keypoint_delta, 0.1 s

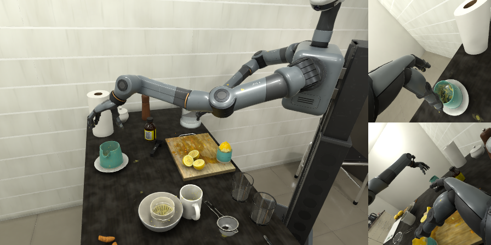R 160 514 1030, -11 14 -98, -99 1 11, 96, tips 17 -19 119, 30 112 120, 6 113 121, -19 113 117. L -298 496 858, -1 100 0, 99 1 -11, 96, tips 17 11 122, 29 -104 124, 6 -105 125, -18 -105 121. Camera 702, 2 48 88, 100 -5 0

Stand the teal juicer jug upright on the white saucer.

R500500500t500500500i500501500m500500500r500500500 L500494500500500500500501500t500501500i500500500m500500500r500500500
